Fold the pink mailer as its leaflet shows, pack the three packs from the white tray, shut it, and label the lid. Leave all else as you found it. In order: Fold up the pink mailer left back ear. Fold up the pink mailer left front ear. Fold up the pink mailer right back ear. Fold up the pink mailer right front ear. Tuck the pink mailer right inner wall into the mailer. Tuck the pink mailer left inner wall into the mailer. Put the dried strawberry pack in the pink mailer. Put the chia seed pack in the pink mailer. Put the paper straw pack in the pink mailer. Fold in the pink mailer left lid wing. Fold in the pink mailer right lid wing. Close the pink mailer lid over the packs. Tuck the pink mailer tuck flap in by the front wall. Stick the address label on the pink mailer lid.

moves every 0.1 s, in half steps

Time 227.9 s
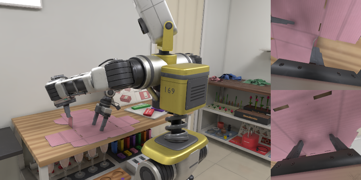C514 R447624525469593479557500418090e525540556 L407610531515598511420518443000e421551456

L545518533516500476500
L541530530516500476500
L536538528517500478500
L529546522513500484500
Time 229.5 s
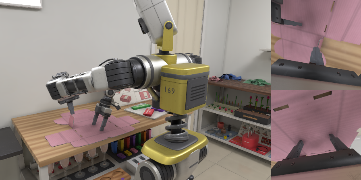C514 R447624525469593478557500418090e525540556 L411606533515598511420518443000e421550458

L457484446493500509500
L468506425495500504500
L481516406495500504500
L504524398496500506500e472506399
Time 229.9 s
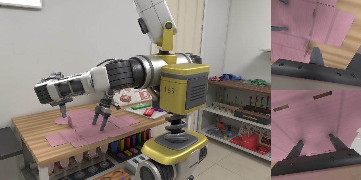C514 R447624525469593479557500418090e525540556 L404606515508599507419510442000e415550444

L523528401496500506500
L534532403495502504500
L537534404495502504500
L537534404495500504500
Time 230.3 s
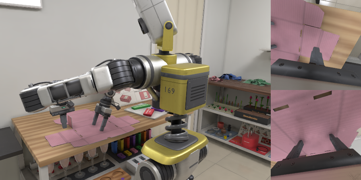C514 R447624525469593479557500418090e525540556 L411611496504600504419506442000e413551422

L537536404493500505500
L537542408493500505500
L534546418495500504500
L523542447
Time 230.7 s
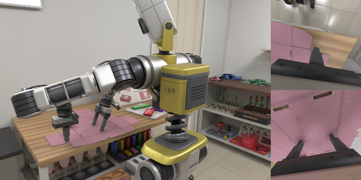C514 R447624525469593479557500418090e525540556 L419621475500600500419500442000e415550406

L512534477
L503522497
L500510500
L498504501
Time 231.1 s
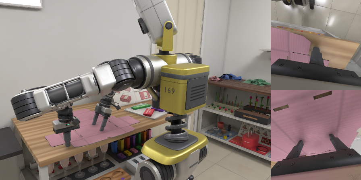C514 R447624525469593479557500418090e525540556 L420625474500600500419500442000e415551404

hold
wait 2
L505506502
L509510507
L513510510
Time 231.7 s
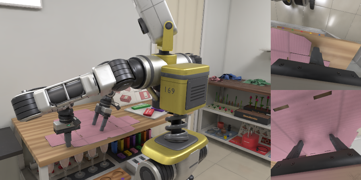C514 R447624525469593479557500418090e525540556 L421626474500600500419500442000e415552405

L514504512
L512498508e497496508
L506492504
L503484503
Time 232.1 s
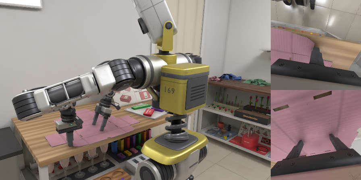C514 R447624525469593479557500418090e525540556 L423625475499600500419499442000e415552406

L506480504
L507476506
L510470509
L516466513
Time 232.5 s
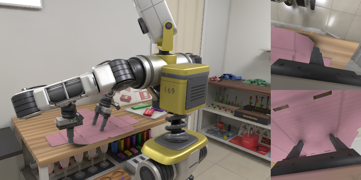C514 R447624525469593479557500418090e525540556 L424620476499600499419499442000e415550406

L520464515
L526466519
L532468523
L539476529507500491500
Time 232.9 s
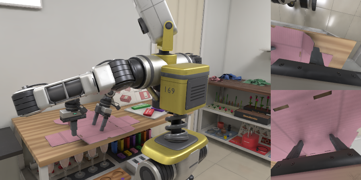C514 R447624525469593479557500418090e525540556 L428612479499600499419499442000e414550409

L544482531512502482500
L542490532515500478500
L543498534517500478500
L545508533517500478500
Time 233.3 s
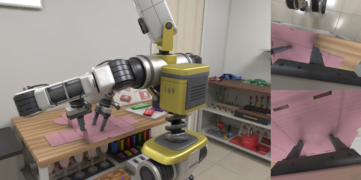C514 R447624525469593479557500418090e525540556 L438610486513599509420516443000e414551411

L545518533517500478500
L541530530516500476500
L536538528517500478500
L529544522513500484500
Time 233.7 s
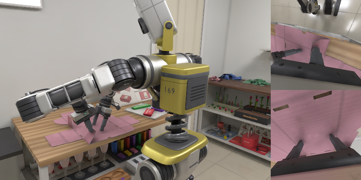C514 R447624525469593479557500418090e525540556 L447615492529593521424536446000e416556411

L522546517508500488500e506518508
L516540511
L509528505
L503516503
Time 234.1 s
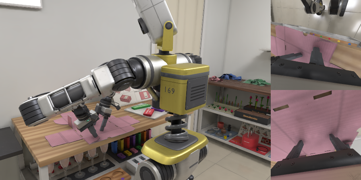C514 R447624525469593479557500418090e525540556 L450623495534591524426542447000e417559412

L501510502
L497494499497500503500
L493474494493500509500
L482450488489500516500
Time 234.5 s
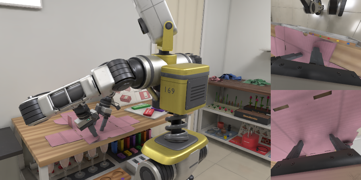C514 R447624525469593478557500418090e525540556 L450621494531592522425538446000e416558413

L474440485486500519500
L480460489490500513500
hold
L497500499498500501500
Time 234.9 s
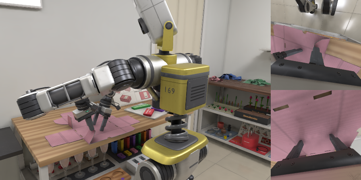C514 R447624525469593478557500418090e525540556 L446612492522596516422528444000e414554414

L498502501
hold
R503512501 L496498500499500503500
R509504505499508498500 L479470487491500510500
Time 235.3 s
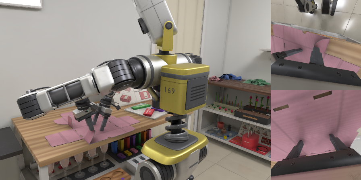C514 R447624525469593478557500418090e525540556 L446612492522596516421527444000e414554414

R516494513499518494500 L464446476486502519500
R526478519501528491500 L469454489494508516500
R527464523499534492500 L483480512503516507500
R529464527498536490500e517456514 L490494526507526501500
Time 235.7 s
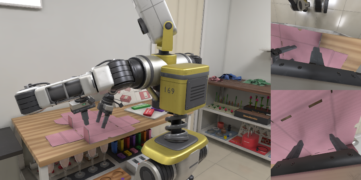C514 R452620528470594484541497409090e528535559 L440604490513599511416516448000e413550415

R527468528498536490500e516458511 L491498534510532502500
R526474530498534490500e517464510 L493498535512534502500
R525480533498534490460e517472508 L493500535513534501500
R522484536498536490460e517482508 L495502535513534501500e501502517
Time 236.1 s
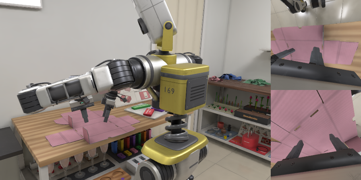C514 R457614535473596490516494401082e532527561 L439603498515598515406519472000e413551419

R523490538498536490460e514488507 L499504533512534503540e501502517
R520496541498534490460 L503506533512534503540e502504519
R519502544498534490460 L505510533512534502540e502508519
R519504549498536490487 L505510531512534502540
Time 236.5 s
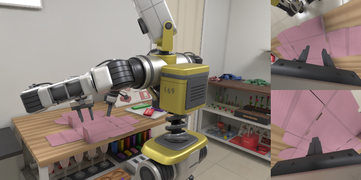C514 R461613542478597494492492401000e535524562 L439604504517597519402519495042e413552424

R518508551498536490500 L509512531512534502533
R517510549498534490500 L513516529512534502500
R517510549498534490500 L514518529512534502500
R517510549500536489500 L517520530514534503500
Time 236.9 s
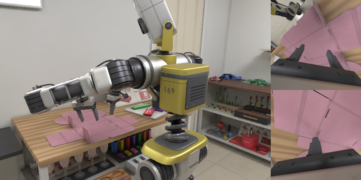C514 R465615554485599498463492408000e537526563 L441607511522595523405516525075e414554428

R517510549500536489500 L517520530512534503500
R515510550498534490500 L517520530512534502500
R517512554498534490500e497508499 L517520530512534502500
R517514556499536492500e497508499 L520522531512534502500
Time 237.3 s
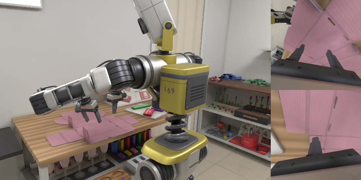C514 R469617565492600500439495421000e537528564 L445612518527593525414512549075e416557433

R518516553499536492500e497512499 L521524534512534502500
R515518546498536490500 L519526535514534503500
R511522535500532489500 L517526530514534503500
R504526520499520494500 L512526523512534502500
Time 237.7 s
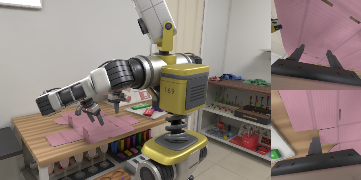C514 R472621575499600500421499439000e535531563 L449617525532591526429505571075e418561440

R500528511 L511526519510532502500
R500520504 L508528514507520501500
L505528507504510500500
R500500500 L502526504
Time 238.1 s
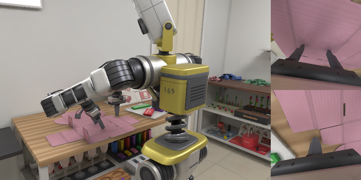C514 R472625577500600499419500442000e534535562 L451623528536590525442500581075e421564443

L500524500
L500524500
L499528498
L499530498
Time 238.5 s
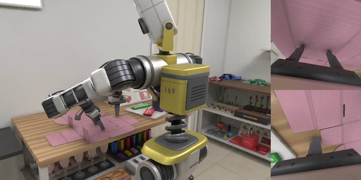C514 R473625576500600500419500442000e534535562 L451624528537589526442500582075e421565443

hold
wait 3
R495504504
hold
hold
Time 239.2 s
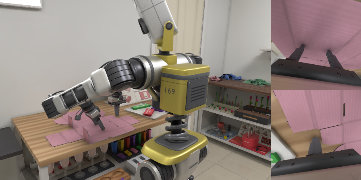C514 R472625577500600500419500442000e533535562 L451624528537589526442500582075e421565443

hold
R494506501
R491512499
R487510495
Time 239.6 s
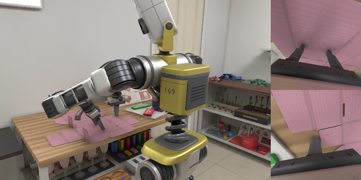C514 R471626576500600500419500442000e532536561 L451624528537589526442500582075e421565443

R484504494
R487500495
R493494499500500500500
R494484501
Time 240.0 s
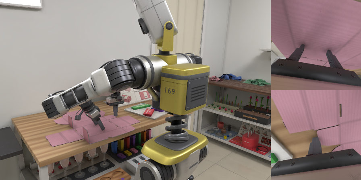C514 R470625575500600500419500442000e531536560 L451624528537589526442500582075e421565443

R493480499
R489476496
R487472495
R481468491e492474497
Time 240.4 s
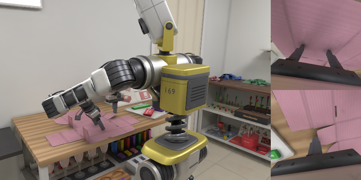C514 R469619575500600500419501442000e531533561 L451624528536589526442500582075e421565443

R477464486
R471466482
R465470478
R458478474493500509500
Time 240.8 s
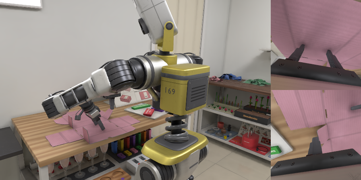C514 R463611571500600500419500442000e529528559 L451624528536589526442500582075e421565443

R455486471487500516500
R456494473485500520500
R455498471485500522500
R452510470484500524500
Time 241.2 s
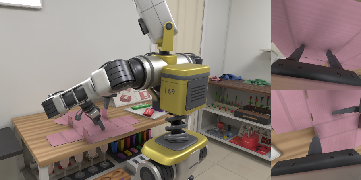C514 R454610564485598490420482443000e529530559 L451624528537589526442500582075e421565443

R452520470482500523500e501528497
R456532473482500523500
R458540474483500522500
R467546479488500518500
